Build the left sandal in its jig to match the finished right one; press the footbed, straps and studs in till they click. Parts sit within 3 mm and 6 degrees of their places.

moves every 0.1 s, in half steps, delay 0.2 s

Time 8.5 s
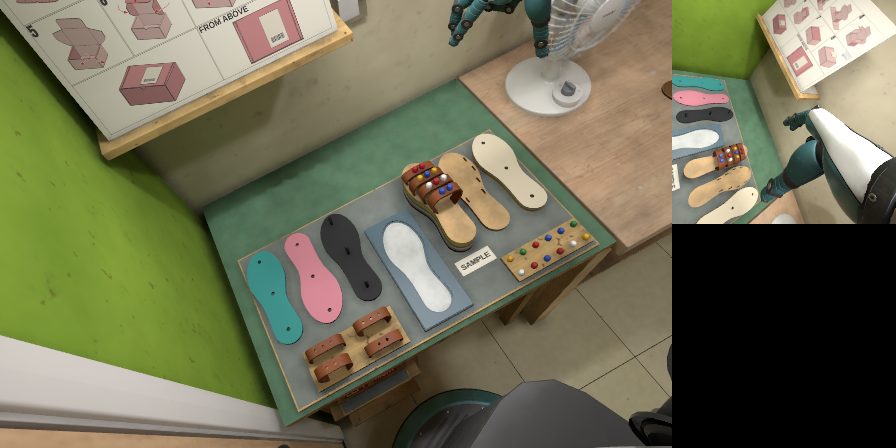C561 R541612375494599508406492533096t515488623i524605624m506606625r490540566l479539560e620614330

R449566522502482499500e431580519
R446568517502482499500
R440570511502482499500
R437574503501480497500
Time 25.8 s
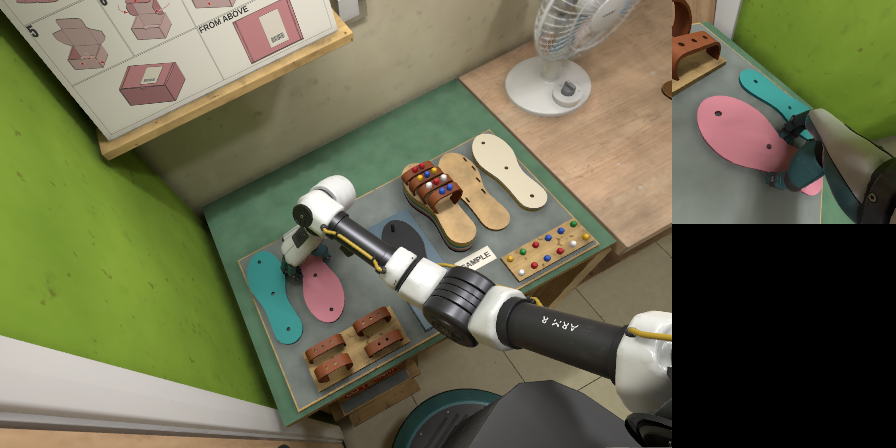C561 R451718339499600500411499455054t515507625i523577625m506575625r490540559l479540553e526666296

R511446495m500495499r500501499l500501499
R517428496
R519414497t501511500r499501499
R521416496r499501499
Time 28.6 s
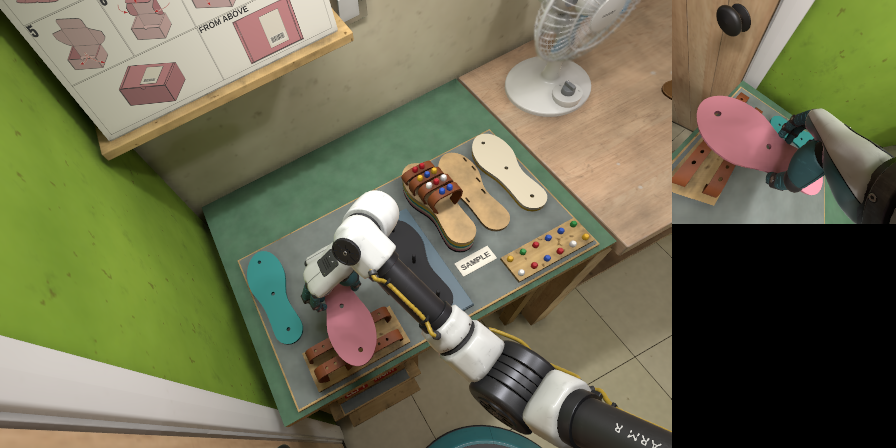C561 R474694308499600500408499460054t515507624i524577626m506575625r490543556l478542551e542667263

B477515493
B489507497
hold
hold
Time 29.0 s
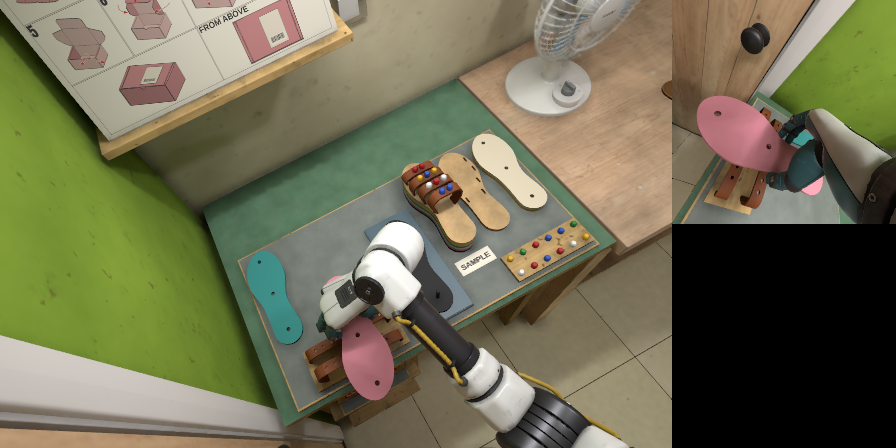C561 R479694297499600500408499462054t515507624i524577626m506575625r490543556l478542551e547667251

hold
hold
hold
hold
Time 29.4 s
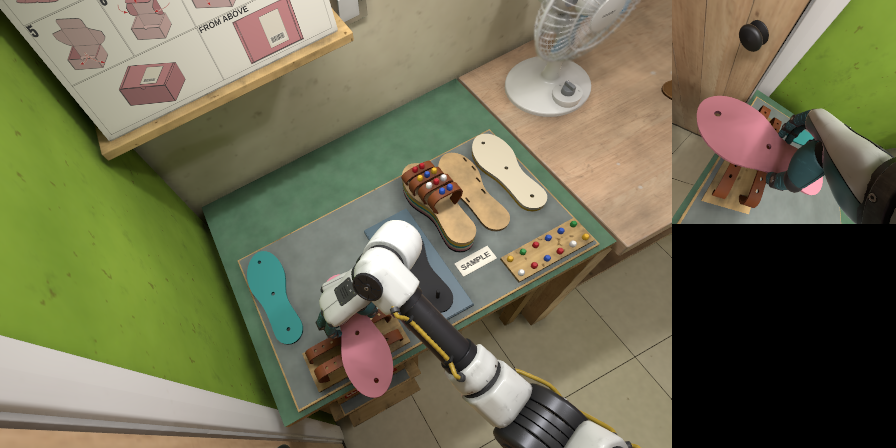C561 R479695300499600500408499462054t515507624i524577626m506575625r490543556l478542551e547667252

hold
hold
hold
hold
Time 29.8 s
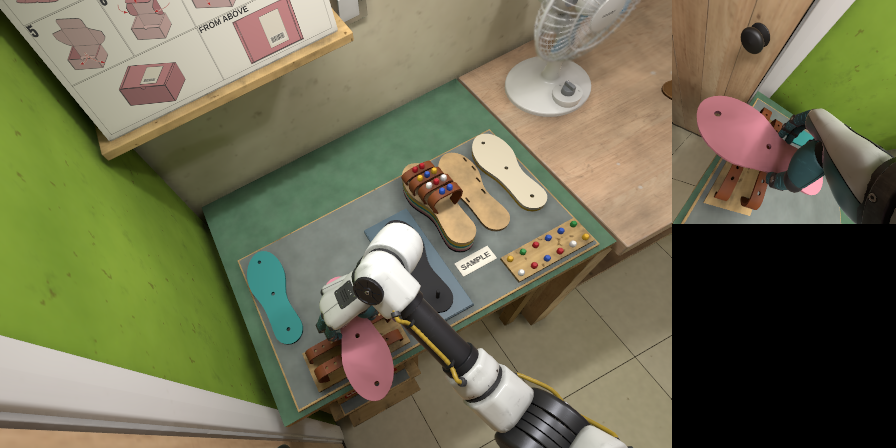C561 R479694299499600500408499461054t515507624i524577626m506575625r490543556l478542551e547667251

R504496499500504500500
R509496503500512500500
R514496510500520500500
R517494515500526500500
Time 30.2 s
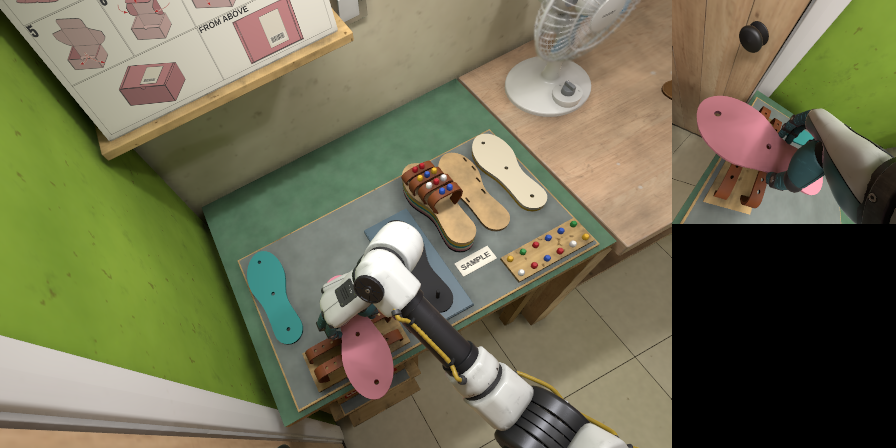C561 R479694299499600500407499463054t515507624i524577626m506575625r490543556l478542551e547668251

R523494521500532500500
R528496524500536500500
R529496526502540499500
R527496526502540499500
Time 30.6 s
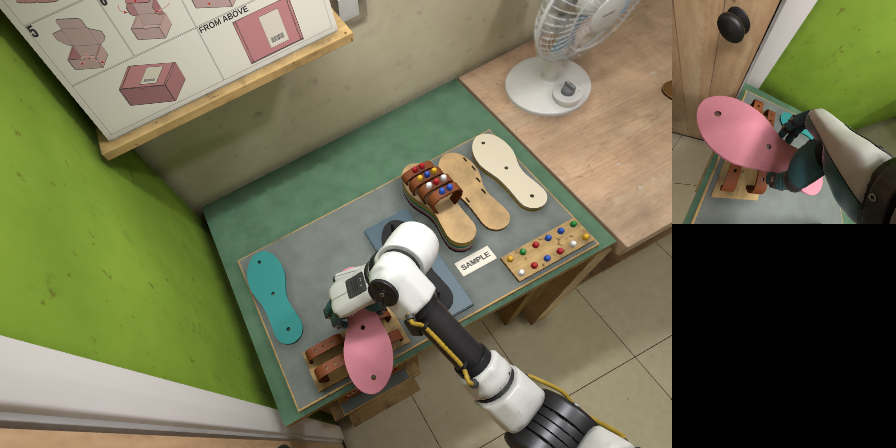C561 R483694303499600500402499482054t515507624i524577626m506575625r490543556l478542551e550671251

R525496524500540500500
R524496522500540500500
R524496522500540500500
R524496522502540499500
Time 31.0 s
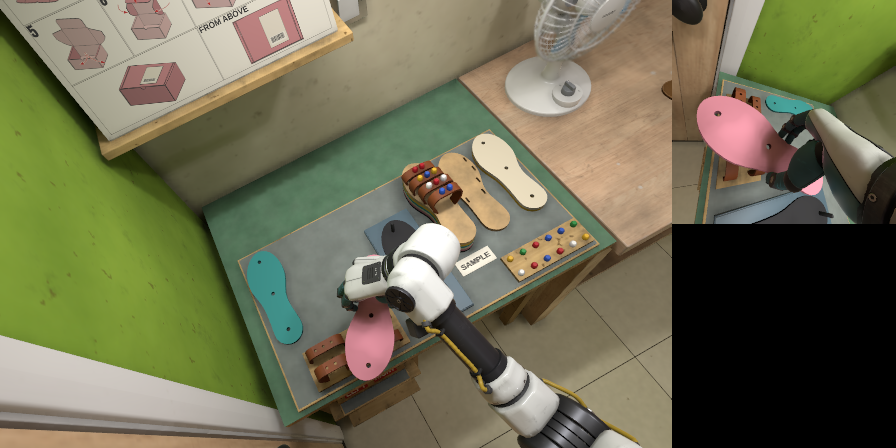C561 R489694309499600500401499513054t515507624i524577626m506575625r490543556l478542551e556675249

R523496521502540499500
R522498519502540499500
R522498519500540500500
R522496519500540500500
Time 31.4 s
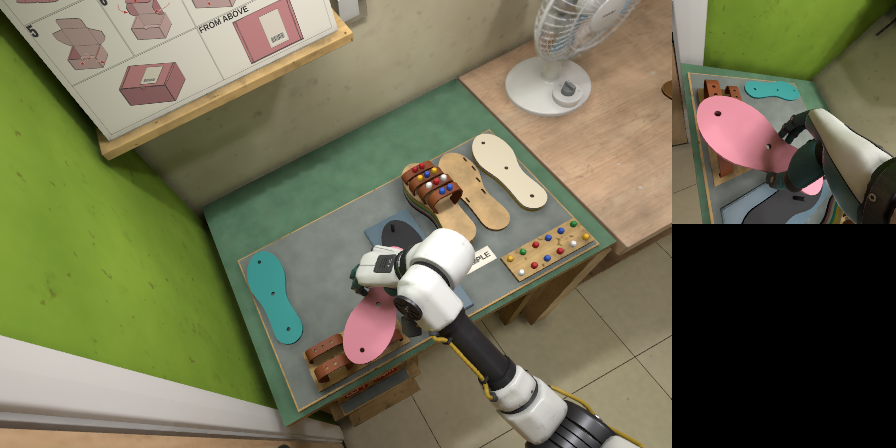C561 R494694314499600500409499541054t515507624i524577626m506575625r490543556l478542551e558678247

R522496519500540500500
R520496516502540499500
R520496516502540499500
R518496517502540499500
